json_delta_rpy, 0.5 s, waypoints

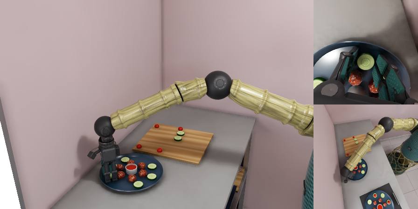R 961 47 827, -1 -1 -100, 63 -78 0, 46. Base. Camera 383 1049 1659, 31 -86 -41, -94 -33 -1

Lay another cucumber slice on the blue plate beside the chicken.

{"arm": {"position": {"x": -3.1, "y": -6.4, "z": 35.0}, "rotation": {"roll": 0.3, "pitch": -0.1, "yaw": -0.1}}, "base": {"forward": 0.3, "left": 0.0, "turn_left": 0.0}}
